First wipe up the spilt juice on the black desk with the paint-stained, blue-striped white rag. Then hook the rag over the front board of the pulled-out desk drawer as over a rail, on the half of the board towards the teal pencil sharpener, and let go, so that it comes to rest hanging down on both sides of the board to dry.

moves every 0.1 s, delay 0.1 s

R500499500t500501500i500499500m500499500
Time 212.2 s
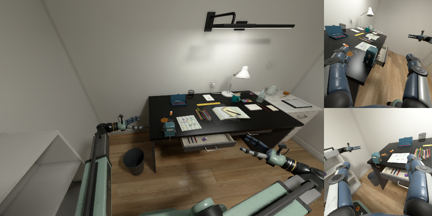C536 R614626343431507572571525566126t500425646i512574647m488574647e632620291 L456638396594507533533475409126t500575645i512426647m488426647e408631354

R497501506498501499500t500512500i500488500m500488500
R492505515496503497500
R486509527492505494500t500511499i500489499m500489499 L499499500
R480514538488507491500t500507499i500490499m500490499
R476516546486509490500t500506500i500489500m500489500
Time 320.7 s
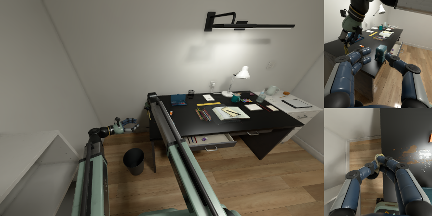C536 R468648450480584550598516512000t500493646i512506648m488505647e489600396 L452632387582517554555500416031t500524646i512477646m488477646e413620332

hold
hold
hold
hold
hold
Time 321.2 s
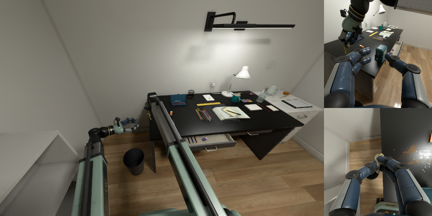C536 R468648450480584550598516512000t500493646i512506648m488505647e489600396 L452632387582517554555500416031t500524646i512477646m488477646e413620332

hold
hold
hold
hold
hold
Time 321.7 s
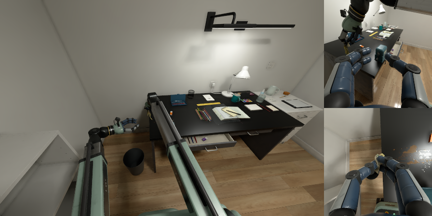C536 R468648450480584551598516512000t500493646i512506648m488505647e489600396 L452632387582517554555500416031t500524646i512477646m488477646e413620332

hold
hold
hold
hold
hold
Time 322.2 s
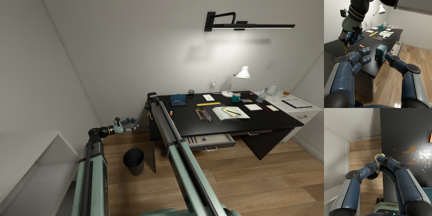C536 R468648450480584551598516512000t500493646i512506648m488505647e489600396 L452632387582517554555500416031t500524646i512477646m488477646e413620332

hold
hold
hold
hold
hold
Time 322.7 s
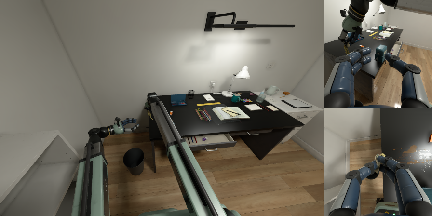C536 R468648450480584551598516512000t500493646i512506648m488505647e489600396 L452632387582517554555500416031t500524646i512477646m488477646e413620332

hold
hold
hold
hold
hold
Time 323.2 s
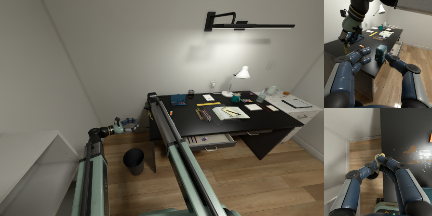C536 R468648450480584551598516512000t500493646i512506648m488505647e489600396 L452632387582517554555500416031t500524646i512477646m488477646e413620332

hold
hold
hold
hold
hold
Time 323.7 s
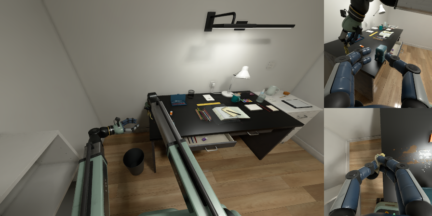C536 R468648450480584551598516512000t500493646i512506648m488505647e489600396 L452632387582517554555500416031t500524646i512477646m488477646e413620332

hold
hold
hold
hold
hold
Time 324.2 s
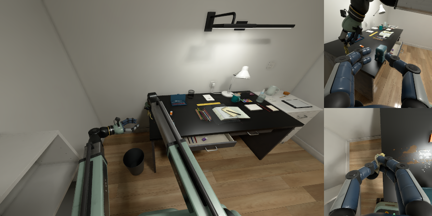C536 R468648450480584551598516512000t500493646i512506648m488505647e489600396 L452632387582517554555500416031t500524646i512477646m488477646e413620332

hold
hold
hold
hold
R500506505504500500500
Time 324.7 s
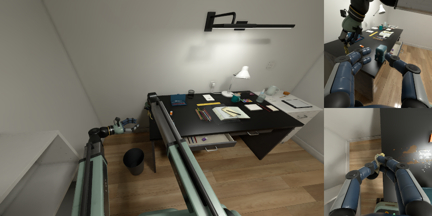C536 R468648450480584551598516512000t500493646i512506648m488505647e489600396 L452632387582517554555500416031t500524646i512477646m488477646e413620332

R499514512508499501500
R499524519514498502500
R501529523517497502500
R511528523515497501500
R521524521510497498500
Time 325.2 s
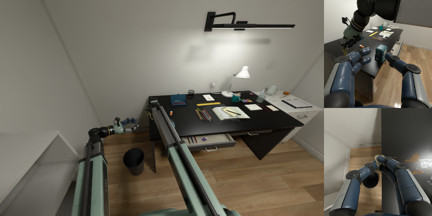C536 R468657457477575562597516517000t500493646i512506648m488505647e490609395 L452632387582517554555500416031t500524646i512477646m488477646e413620332

R532518517505498497500
R537515514503498496500
R539515511502498495500
R537517509501499495500
R534519507500499495500
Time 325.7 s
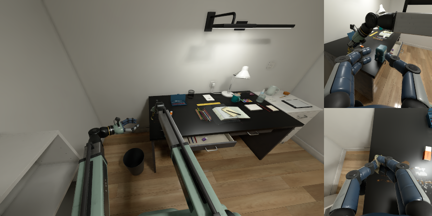C536 R482665464479571567597509522000t500493646i512506648m488505647e500620399 L452632387582517554555500416031t500524646i512477646m488477646e413620332

R532522506500500496500
R530523505500500496500
R529523505500500496500
R526522504499500495500
R524520503500501496500
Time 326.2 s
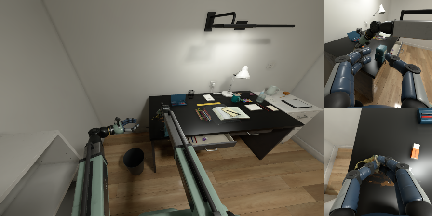C536 R495675467483572567597503522000t500493646i512506648m488505647e510627401 L452632387582517554555500416031t500524646i512477646m488477646e413620332

R522518503500501496500
R521518502501502496500
R520518502500502496500
R521517501500502496500
R520514501500501497500
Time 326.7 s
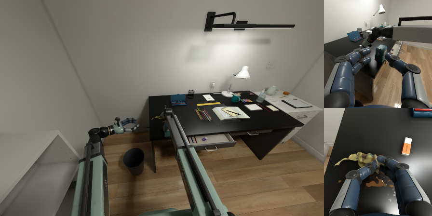C536 R505683468488573567598497520000t500493646i512506648m488505647e515634402 L452632387582517554555500416031t500524646i512477646m488477646e413620332

R518510500500501498500
R514506499
R512503499499500499500
R512501499
R512500499498500500500
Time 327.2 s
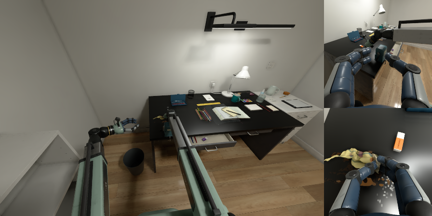C536 R512687468491574567598494519000t500493646i512506648m488505647e520638402 L452632387582517554555500416031t500524646i512477646m488477646e413620332

R512499499
R511499499498500501500
R511499499
R511499498498500500500
R512499498
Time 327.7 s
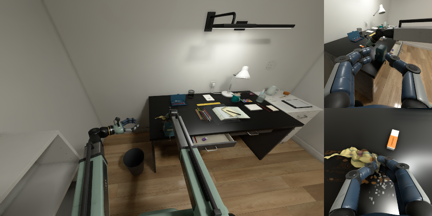C536 R517687468490575565598496520000t500493646i512506648m488505647e524638403 L452632387582517554555500416031t500524646i512477646m488477646e413620332

R511499498498500500500
R512499498
R511499497498500500500
R512499496
R512499496498500499500
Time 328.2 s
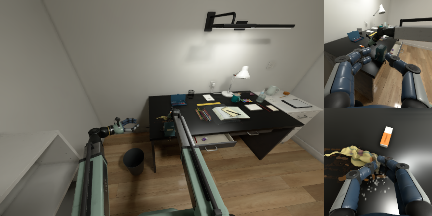C536 R521687467491577563598496520000t500493646i512506648m488505647e529637403 L452632387582517554555500416031t500524646i512477646m488477646e413620332

R513499496498500499500
R513499497
R512499496498500500500
R512499496498500500500
R512499495498500500500
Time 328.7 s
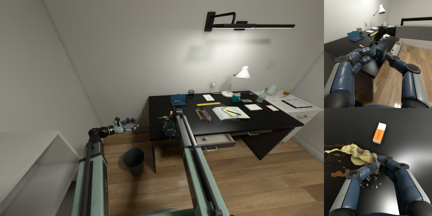C536 R527687465491579561598496520000t500493646i512506648m488505647e533636403 L452632387582517554555500416031t500524646i512477646m488477646e413620332

R513499496498500499500
R512499496498500499500
R512499496498500499500
R512498495498500499500
R512497495498500499500
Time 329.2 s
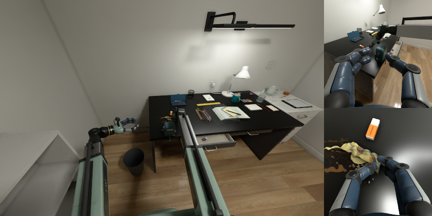C536 R532687463492581559598495520000t500493646i512506648m488505647e537635403 L452632387582517554555500416031t500524646i512477646m488477646e413620332

R513495495497501499500
R513492495
R514488495497501499500
R514485495497501499500
R513483495497502499500
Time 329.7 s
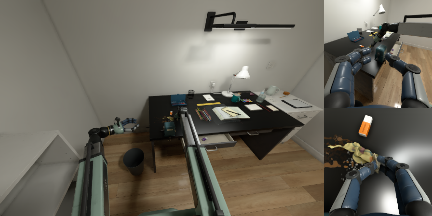C536 R538685461494583556598495519000t500493646i512506648m488505647e541632402 L452632387582517554555500416031t500524646i512477646m488477646e413620332

R513482494497502499500
R512480494497502499500
R511478495497502499500
R510475495497502499500
R510469495497502499500
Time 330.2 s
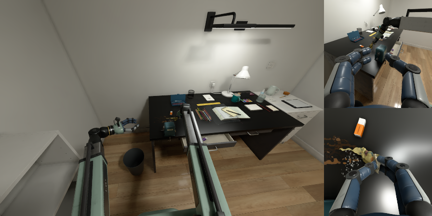C536 R543677459496585552598494517000t500493646i512506648m488505647e544624402 L452632387582517554555500416031t500524646i512477646m488477646e413620332

R510461494497502499500
R509454494497503498500
R508450494497503498500
R507450495497503498500
R506457496497503499500
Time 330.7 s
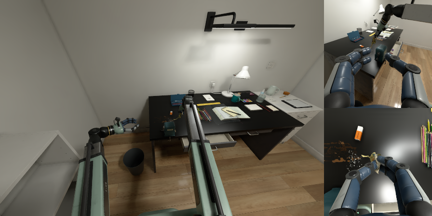C536 R547659456500587548599493513000t500493646i512506648m488505647e546609402 L452632387582517554555500416031t500524646i512477646m488477646e413620332

R505466497497503499500
R503480498
R501490499
hold
hold
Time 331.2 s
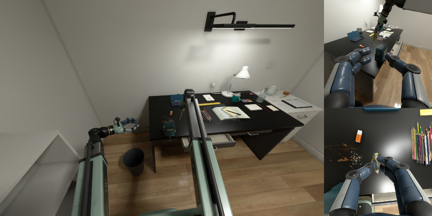C536 R549648455502589546599492511000t500493646i512506648m488505647e546597402 L452632388582517554555500416031t500524646i512477646m488477646e413620332

hold
hold
hold
hold
hold
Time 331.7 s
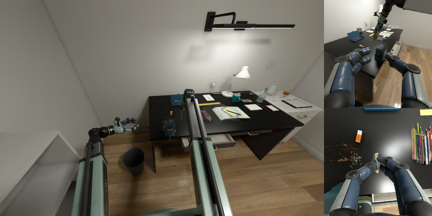C536 R549648455502589546599492511000t500493646i512506648m488505647e546597402 L452632387582517554555500416031t500524646i512477646m488477646e413620332

hold
hold
hold
hold
hold
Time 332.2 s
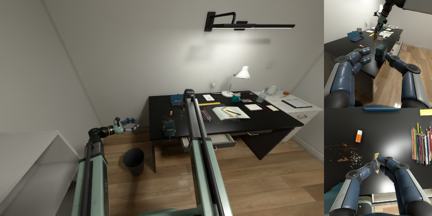C536 R549648455502589546599492511000t500493646i512506648m488505647e546597402 L452632387582517554555500416031t500524646i512477646m488477646e413620332

hold
hold
hold
hold
hold
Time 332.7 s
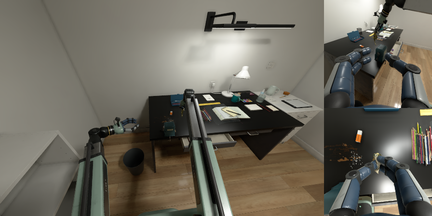C536 R549648455502589546599492511000t500493646i512506648m488505647e546597402 L452632387582517554555500416031t500524646i512477646m488477646e413620332

hold
hold
hold
hold
hold
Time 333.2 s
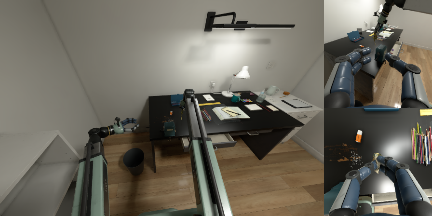C536 R549648455502589546599492511000t500493646i512506648m488505647e546597402 L452632387582517554555500416031t500524646i512477646m488477646e413620332

hold
hold
hold
hold
hold
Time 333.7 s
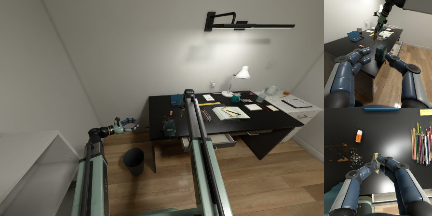C536 R549648455502589546599492511000t500493646i512506648m488505647e546597402 L452632387582517554555500416031t500524646i512477646m488477646e413620332

hold
hold
hold
hold
hold
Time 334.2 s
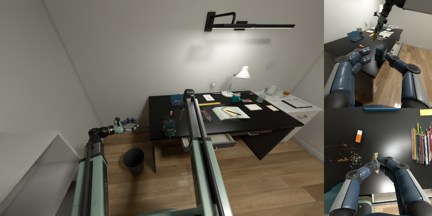C536 R549648455502589546599492511000t500493646i512506648m488505647e546597402 L452632387582517554555500416031t500524646i512477646m488477646e413620332

hold
hold
hold
hold
hold
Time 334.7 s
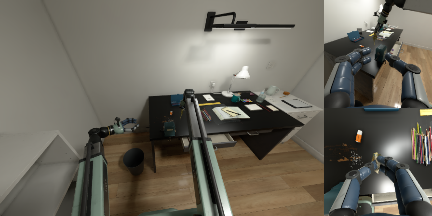C536 R549648455502589546599492511000t500493646i512506648m488505647e546597402 L452632387582517554555500416031t500524646i512477646m488477646e413620332

hold
hold
hold
hold
hold
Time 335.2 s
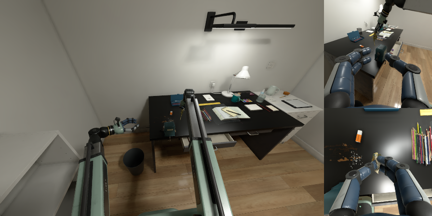C536 R549648455502589546599492511000t500493646i512506648m488505647e546597402 L452632387582517554555500416031t500524646i512477646m488477646e413620332

hold
hold
hold
hold
hold
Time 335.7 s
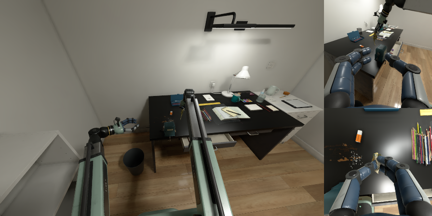C536 R549648455502589546599492511000t500493646i512506648m488505647e546597402 L452632387582517554555500416031t500524646i512477646m488477646e413620332

hold
hold
hold
hold
R502508500500504500500
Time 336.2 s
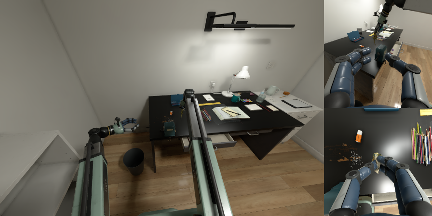C536 R549648455502589546599492511000t500493646i512506648m488505647e546597402 L452632387582517554555500416031t500524646i512477646m488477646e413620332

R503517501499508501500
R500529502499512502500
R493534503499513503500
R480535502500511505500
R470534501500509507500
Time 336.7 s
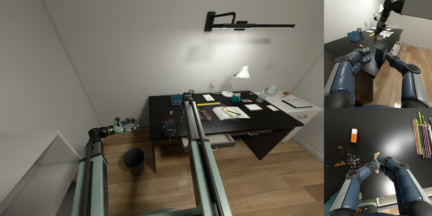C536 R548658456506590544600494497000t500493646i512506648m488505647e544604404 L452632387582517554555500416031t500524646i512477646m488477646e413620332

R466531500501507507500
R466530500501505506500
R469529499501504505500
R472529499500503505500
R474529499500502504500
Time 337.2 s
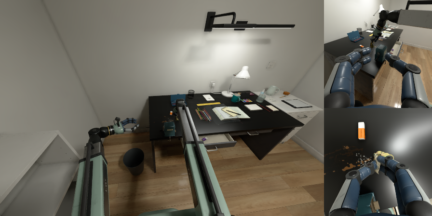C536 R534672456502590545599504488000t500493646i512506648m488505647e534616404 L452632387582517554555500416031t500524646i512477646m488477646e413620332

R475529499500502504500
R474528499500502504500
R475526499499502504500
R478519499500502503500
R481513499500501503500
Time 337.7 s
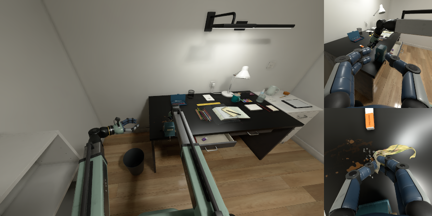C536 R523685456498590544598509485000t500493646i512506648m488505647e527627404 L452632387582517554555500416031t500524646i512477646m488477646e413620332

R484506498
R487503498501500502500
R487501498
R487500498501499502500
R486499498
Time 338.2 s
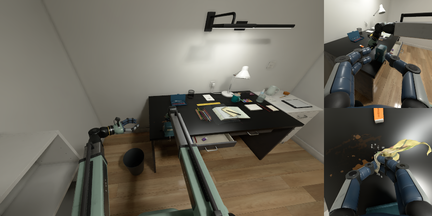C536 R516687455496589545598512484000t500493646i512506648m488505647e522630403 L452632387582517554555500416031t500524646i512477646m488477646e413620332

R487499498
R487499498501500502500
R488499498
R488499498500500503500
R487499498499499503500
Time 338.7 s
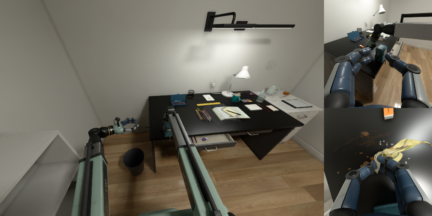C536 R511687454494589546598515485000t500493646i512506648m488505647e518631402 L452632387582517554555500416031t500524646i512477646m488477646e413620332

R487499498499499503500
R487499498499499503500
R488499499499499503500
R488499499499499503500
R488499499499499503500
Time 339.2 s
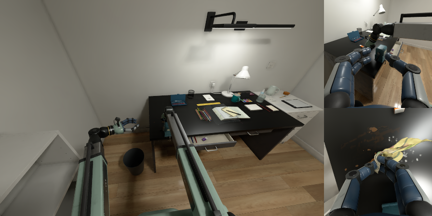C536 R505687454489589544597519486000t500493646i512506648m488505647e516630402 L452632387582517554555500416031t500524646i512477646m488477646e413620332

R488499498499499503500
R488499498499499503500
R488499498
R488499498499500502500
R487499498500500501500
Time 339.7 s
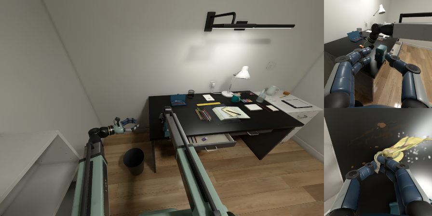C536 R500687453485589543597522487000t500493646i512506648m488505647e513630402 L452632387582517554555500416031t500524646i512477646m488477646e413620332

R487499498500499500500
R487499498501499499500
R488499498
R488499498501500499500
R488499498501499499500
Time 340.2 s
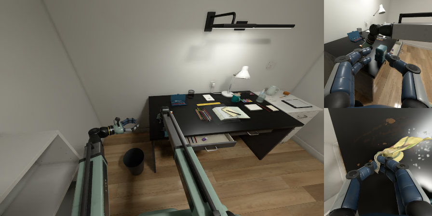C536 R494687452485589543597522488000t500493646i512506648m488505647e509630402 L452632387582517554555500416031t500524646i512477646m488477646e413620332

R487500498501499499500
R487500498501499499500
R488499498501500499500
R488499498502500499500
R487499498502500499500
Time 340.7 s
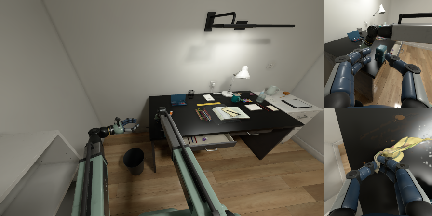C536 R489687451486589544597521489000t500493646i512506648m488505647e504631400 L452632387582517554555500416031t500524646i512477646m488477646e413620332

R487499498501499499500
R487499499501499499500
R487499499502498499500
R485499498
R485499497502498500500
